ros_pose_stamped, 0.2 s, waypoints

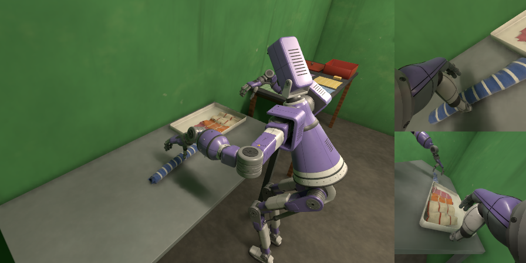R 496 -292 987, 17 40 -90, 34 83 44, 73, tips 15 3 125, 21 90 126, 4 91 125, -12 91 122. L 472 457 930, 14 0 -99, -99 -7 -14, 84, tips 15 3 124, 21 -96 125, 4 -96 125, -12 -96 122. Base. Camera -194 1142 1702, 51 -65 -56, -77 -64 5
right_pose: {position: {x: 0.4960, y: -0.2917, z: 0.9869}, orientation: {x: 0.187, y: 0.956, z: 0.220, w: 0.044}}
right_gripper: {position: 0.0729}
right_thumb: {thumb_x: 0.0148, thumb_y: 0.0028, thumb_z: 0.1247}
right_index: {index_x: 0.0211, index_y: 0.0905, index_z: 0.1258}
right_middle: {middle_x: 0.0038, middle_y: 0.0911, middle_z: 0.1252}
right_ring: {ring_x: -0.0123, ring_y: 0.0911, ring_z: 0.1220}
left_pose: {position: {x: 0.4720, y: 0.4568, z: 0.9302}, orientation: {x: -0.730, y: 0.680, z: -0.049, w: 0.049}}
left_gripper: {position: 0.0837}
left_thumb: {thumb_x: 0.0150, thumb_y: 0.0027, thumb_z: 0.1240}
left_index: {index_x: 0.0213, index_y: -0.0959, index_z: 0.1254}
left_middle: {middle_x: 0.0039, middle_y: -0.0961, middle_z: 0.1250}
left_ring: {ring_x: -0.0124, ring_y: -0.0961, ring_z: 0.1220}
base: {forward: 0.0000, left: 0.0000, turn_left: 0.000}

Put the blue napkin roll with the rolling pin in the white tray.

right_pose: {position: {x: 0.4963, y: -0.2920, z: 0.9874}, orientation: {x: 0.187, y: 0.956, z: 0.220, w: 0.044}}
right_gripper: {position: 0.0731}
right_thumb: {thumb_x: 0.0148, thumb_y: 0.0026, thumb_z: 0.1247}
right_index: {index_x: 0.0210, index_y: 0.0902, index_z: 0.1258}
right_middle: {middle_x: 0.0039, middle_y: 0.0904, middle_z: 0.1252}
right_ring: {ring_x: -0.0123, ring_y: 0.0913, ring_z: 0.1220}
left_pose: {position: {x: 0.4722, y: 0.4567, z: 0.9277}, orientation: {x: -0.730, y: 0.680, z: -0.048, w: 0.049}}
left_gripper: {position: 0.0838}
left_middle: {middle_x: 0.0039, middle_y: -0.0956, middle_z: 0.1249}
left_ring: {ring_x: -0.0124, ring_y: -0.0963, ring_z: 0.1219}
base: {forward: -0.0002, left: 0.0000, turn_left: 0.000}
